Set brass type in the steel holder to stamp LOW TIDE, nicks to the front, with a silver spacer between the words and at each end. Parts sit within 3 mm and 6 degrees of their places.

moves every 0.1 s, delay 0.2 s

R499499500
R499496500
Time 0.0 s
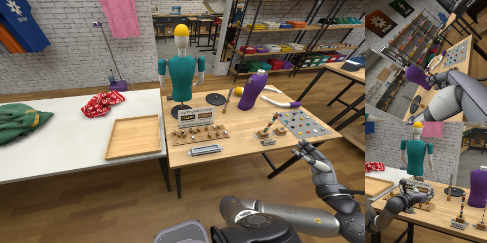C546 R595592302451485586582525551081t513490603i518589604m503590605r489590602e546647269

R499489500e501491500
R499480500e501482500
R499473500e500475500
R498472500e500473500
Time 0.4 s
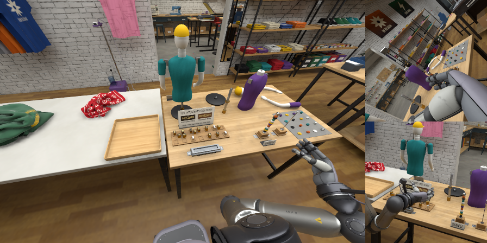C546 R595592302451485586582525551081t513490603i518589604m503590605r489590602e547647269

R499476500e497474500
R499484500e497481500
hold
hold
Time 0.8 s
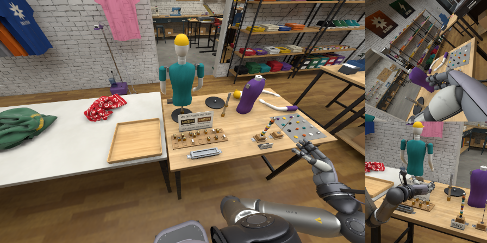C546 R595592302451485586582525551081t513490603i518589604m503590605r489590602e546648269

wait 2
Rm500498500
Ri498500500m500483498r500489501
Ri496500500m500460486r500467495
Ri495500500m501452466r501448474
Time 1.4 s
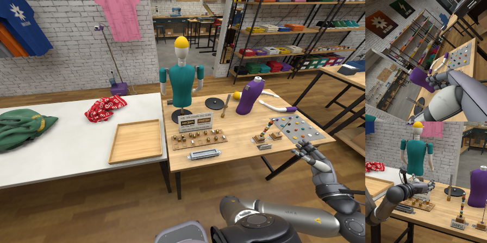C546 R595592302451485586582525551081t513490603i518589604m503588605r489590602e546647269

Rm502465461r502455458
Rm502485470r502476459
hold
hold
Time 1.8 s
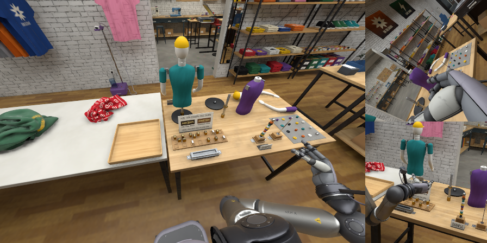C546 R595592302451485586582525551061t513490603i513588604m505538571r491535572e546647269

hold
R499500500500500501500
R501501500500501503500
R504502501500504508500r500501499
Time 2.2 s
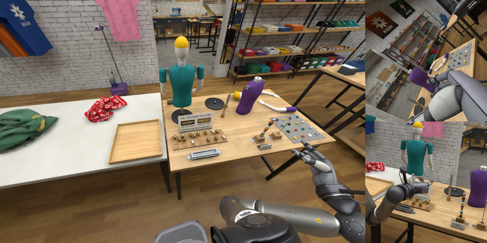C546 R595593302451485586582525551060t513490603i513587604m505537563r492533556e546647269

R508504502501506515500
R512507502502509522500e489495514
R516511502502511529500e486493519
R519515503503513536500e483491523
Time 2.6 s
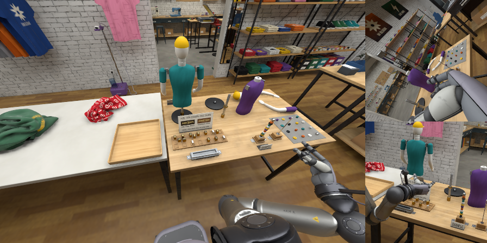C546 R598594303459478588581537547060t513489603i513587604m505537563r492534555e544647271

R520519503504515543500e480488524
R520525503505518549500e477486527
R519530503506520554500e475482529
R517537503508521559500
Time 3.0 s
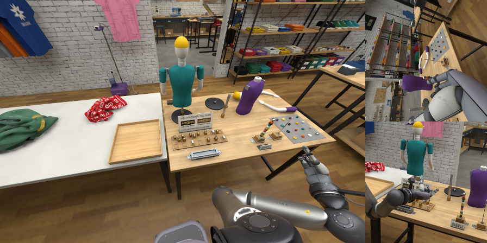C546 R606599303489461591562569537060t513489603i513587604m505537563r492534555e538643279

R512543504509523564500
R505548505510525568500
R497551506510527571500
R492550506511529572500
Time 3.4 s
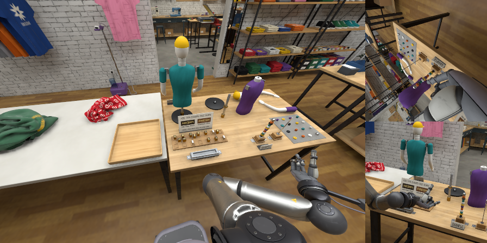C546 R613616305549467581501593537060t513489603i513587604m505537563r492534555e528635289

R491543506511531567500e482444538
R492533506511530559500e491436540
R491525507510528552500e499430537
R488521508509526548500e505428531
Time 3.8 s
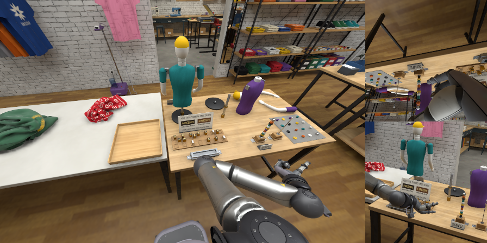C546 R613630306581505558457572555060t513489603i513587604m505537563r492534555e521617302

R482517511508523546500e508426524
R475514514507519546500e509426518
R469510516505516545500
R465506518504513544500e513428504
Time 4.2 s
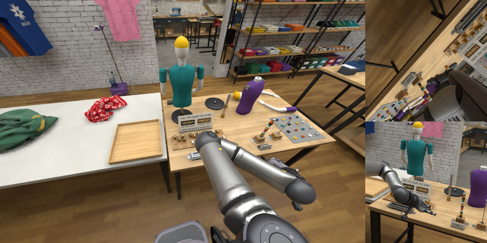C546 R607638309581546537445536575060t513489603i513587604m505537563r492534555e523593311

R462501519503510541500e515428498
R460496520503507539500e518429493
R459492518502504536500e517438488
R460488517501501533500e517445485
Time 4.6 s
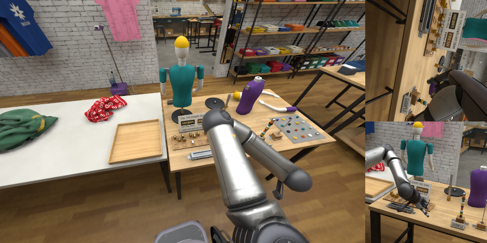C546 R592641316550581531446502584060t513489603i513587604m505537563r492534555e527569311

R463485515501500529500e516451483
R466484513500498525500e515457482
R470484510500498522500e514463482
R474484508500497518500e513470483
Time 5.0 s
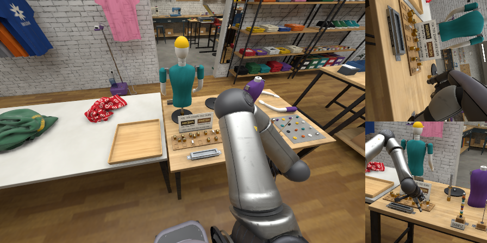C546 R581637321523592531448485584060t513489603i513587604m505537563r492534555e532552306

R479485506500497515500e511475485
R484488504500497511500e509481488
R488491503500498508500e507487491
R492494502e504492494
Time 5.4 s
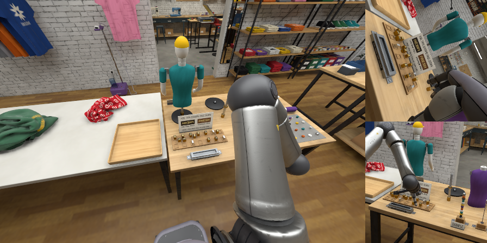C546 R572632323503595531449474582060t513489603i513587604m505537563r492534555e536542301

hold
R498498500500500501500
R499499499
hold
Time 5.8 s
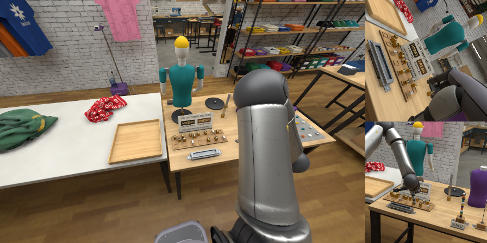C546 R570631324500595531450473582060t513489603i513587604m505537563r492534555e537540299

hold
hold
hold
R499499499
R498499499
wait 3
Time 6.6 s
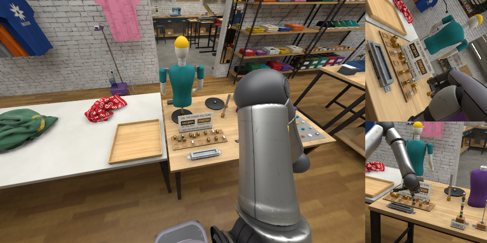C546 R570631324500595531450473582060t513489603i513587604m505537563r492534555e537540299

R499500501499500500500t500501500i500499500
R500503508496500503500t500509501i500491501
R500507517493501506500t500513501i500488501
R501512528489503510500t500515501i500491500
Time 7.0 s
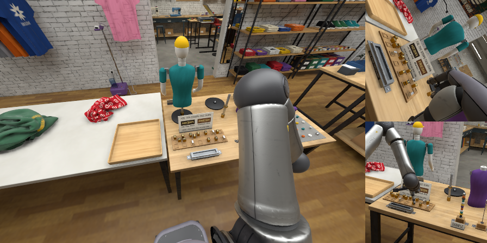C546 R570631324499595530450473582056t513492604i513583606m505537563r492534555e537540299

R501516536486504513500t500513500
R501519541484505515500t500513500i500494499
R501520543484506516500t500513500i500491499
R501520543485506516500i500490500
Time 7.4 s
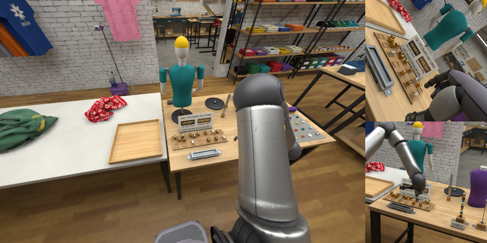C546 R570637337484598513457481588031t513510605i513571606m505537563r492534555e539545302

R501520543485507517500t500502500
R501520542486507518500t500502500i500495500
R501520542486508518500t500503499i500495499
R502520541487508518500t501516496i502483496m500500498r500500498
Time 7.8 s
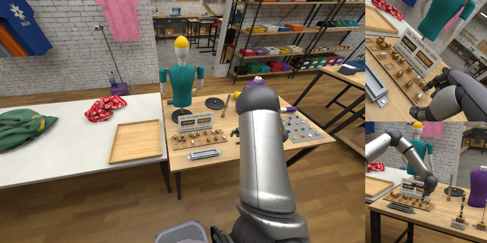C546 R570644349467594500466489593021t513516605i513563606m505537562r492534555e546555307

R502521540488509518500t500504499i500495499m499500500r500499500
R501523536490509517500t501512497i502487497m500500498r500500499
R501525531492508515500t499493502i499508502m500500501r500500501
R500525520495505510500
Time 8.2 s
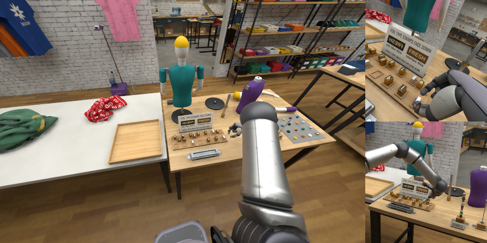C546 R570651363448585490476497597007t513525603i514553604m505537562r492534555e555570310

R500523511497503506500
R499516503
hold
hold
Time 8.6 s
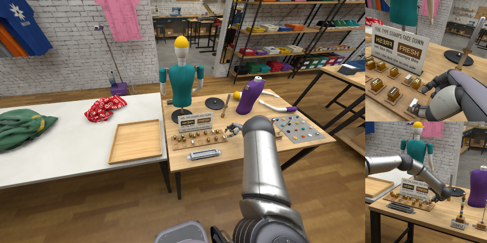C546 R570659368439578488481501598016t512519604i513560605m505537562r492534555e559583309

hold
hold
R496505499
R493510498501500499500
R491513498
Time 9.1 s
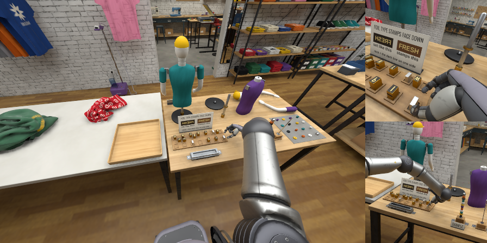C546 R570660368439578488481500598017t512519605i513560605m505537562r492534555e560584309

R492512497
R495508498
hold
hold
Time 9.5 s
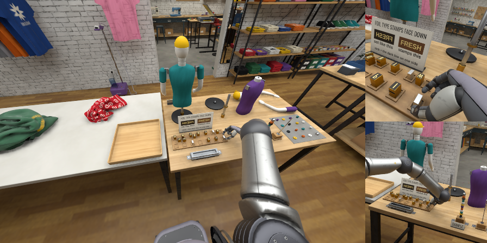C546 R568664367440579489481500598017t512519605i513560605m505537562r492534555e559586309

R499499499
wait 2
Rt501506500i500495500
hold
Rt500505500
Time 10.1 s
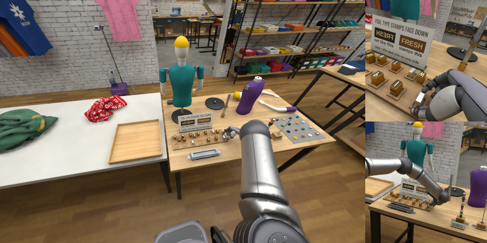C546 R567665367440579489481500598016t512519605i513559605m505537562r492534555e558586309

Rt500504500i500495500
Rt500504500i500495500
Rt500501500i500498500
Rt501506498i501494498m500500499
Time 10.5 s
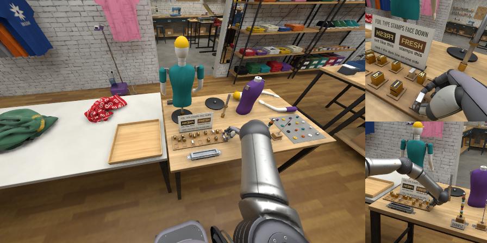C546 R567665367440579489481500598009t513524605i513554606m505537562r492534555e558586309

Rt501513496i502488496m500500497r500500498
Rt501517494i502484494
Rm500500497r500500497
R499493499t502517494i503483494m500500497
R499483499r500500498
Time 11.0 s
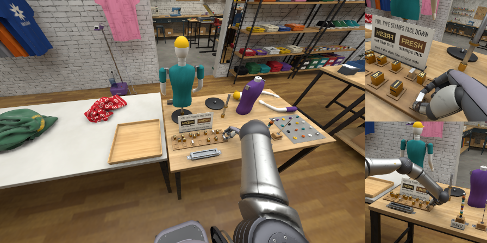C546 R567665367440579489481500598007t513526604i513553605m505537559r492534553e558586309

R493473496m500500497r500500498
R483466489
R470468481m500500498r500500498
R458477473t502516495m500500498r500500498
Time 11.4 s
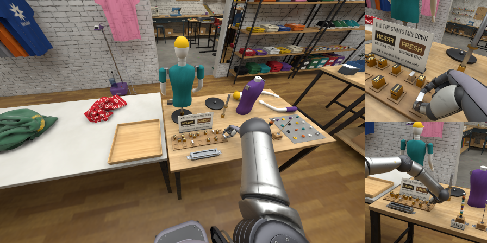C546 R565658366440579489481500598006t513526604i514553605m505537556r492534551e555578310

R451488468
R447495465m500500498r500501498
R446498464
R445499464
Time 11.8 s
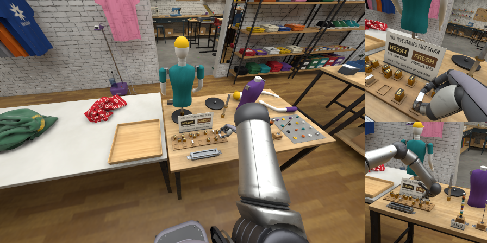C546 R553652359440579489482499598006t513526604i514553605m506537554r492534549e545564310

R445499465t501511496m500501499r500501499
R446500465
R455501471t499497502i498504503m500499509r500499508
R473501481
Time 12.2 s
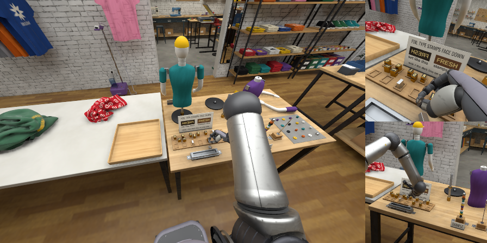C546 R534652347440579489481499598000t513535602i515543602m506538553r492535547e534556308

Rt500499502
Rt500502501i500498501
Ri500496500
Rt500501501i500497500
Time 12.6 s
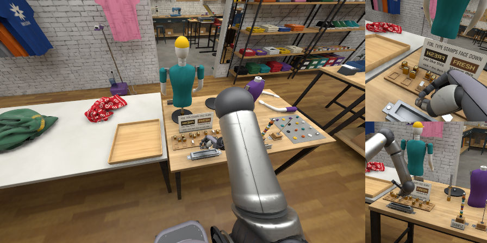C546 R525653341440579489481500598000t513533604i513547606m506536562r492534555e531554307

R500499500501498498500t500488500i499511499
R501499502501494496500t500484500i499516500
R504499504502489493500
R505499505502484491500
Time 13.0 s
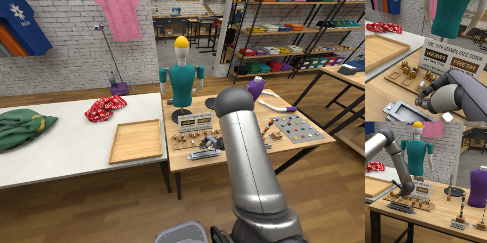C546 R526653341441580488480500598000t513530605i513549606m506536562r492534555e530554307

R506499506503482490500
R506499506504480489500t500499500
R507499507505480489500
R507499507506480489500
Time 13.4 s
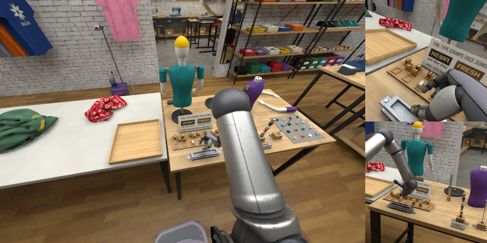C546 R528653343452585481463500593018t513518605i513561606m506536562r492534555e528555307

R507499506506480490500
R507499506507480490500
R507499506508480491500
R506499506508480491500
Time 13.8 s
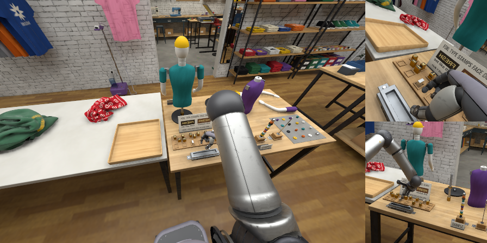C546 R531653345468592477442500581018t513518605i513561606m506536562r492534555e526557307

R507499505508480492500
R507499505509480492500
R507500505510480493500
R507502505510480493500
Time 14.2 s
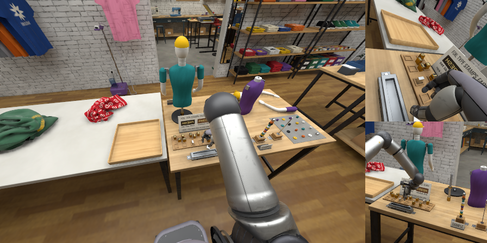C546 R534653347483596480424500565018t513518605i513561606m506536562r492534555e525559308

R507504505510480494500
R507506505510480494500
R507510504510481495500
R507513504510483496500
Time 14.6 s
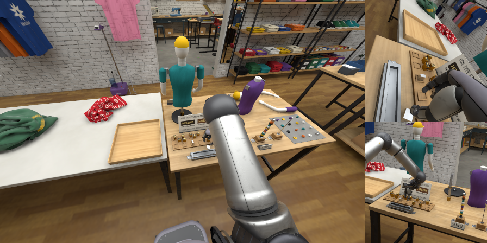C546 R538655350495599490410500543018t513518605i513561606m506536562r492534555e525561309

R505518502507488497500
R503520501505493498500
R500517499502497499500
R499509499
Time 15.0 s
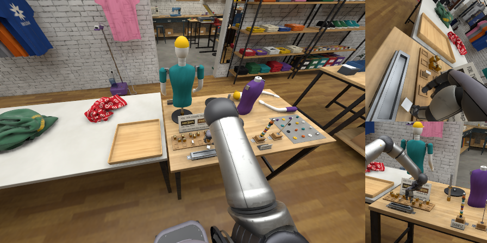C546 R540660352500600499404500529018t513518605i513561606m506536562r492534555e527565310

hold
hold
R500504500500499500500
R500508500
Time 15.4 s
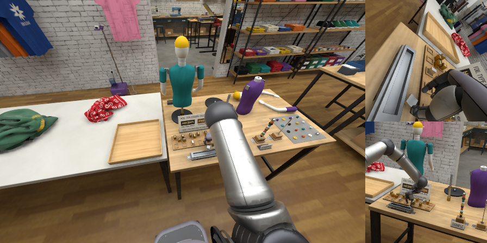C546 R540663352500600500404500527018t513518605i513561606m506536562r492534555e527567311

R500512500
R500513499501499500500
R499512499
R499511499
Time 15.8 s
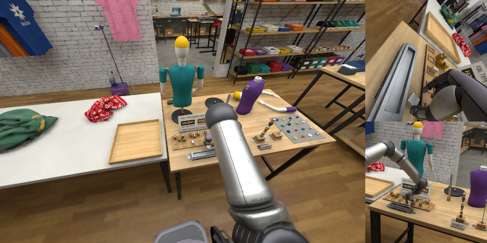C546 R540666352500600500403500526018t513518605i513561606m506536562r492534555e528570311

R499507499500500500500
hold
hold
hold
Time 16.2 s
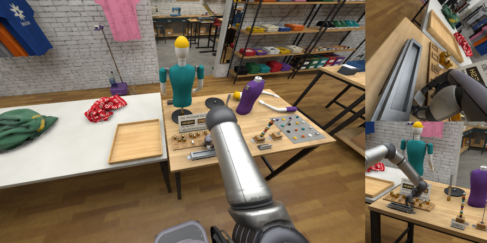C546 R540670352500600500403500525018t513518605i513561606m506536562r492534555e528572312

Rt500506500i500493500
hold
Rt500506500i500493500
Rt500505500i501492499
Rt500504500i501492499
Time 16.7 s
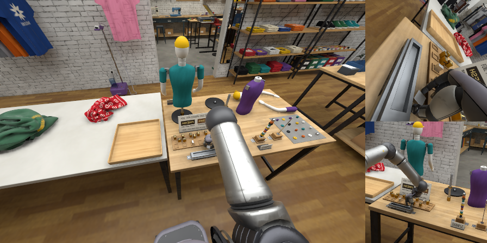C546 R540669352500600500403500526011t513523605i513556606m506536562r492534555e529572312

Rt500501500i500496499
Rt500507498i501491498m500500499r500500499
Rt501514495i502485495m500500497r500500497
Rt502518493i503482493
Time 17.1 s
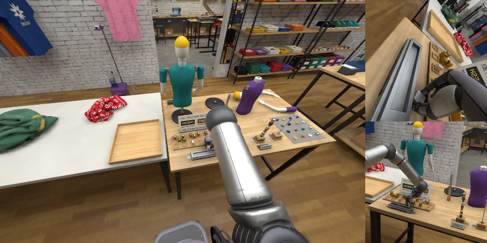C546 R540670352500600500403500526008t513524605i513553606m506536562r492534555e529572312

Rt502517494i503482493m500500497
R501495499500499500500t502518494i504481493m500500497r500500498
R504487499500498500500i503481493r500500498
R513483500500493500500m500500497r500500498
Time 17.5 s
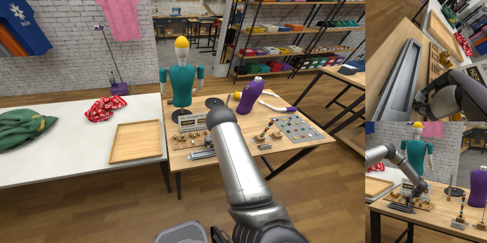C546 R540669352500600500403500525006t513525604i515552606m506536558r492534552e529572312

R525486502500487500500
R536493503500481500500i503482493m500500497r500500498
R542498503500479500500
R542500503500479500500
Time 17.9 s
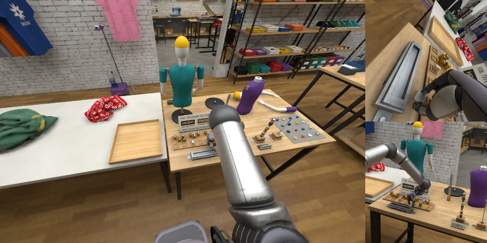C546 R547665353500600500401500513007t513525604i513552606m506537555r492534550e533573313

R538500502500480500500m500501499r500501498
R530504501500484499500
R519510500500490499500
R509513500
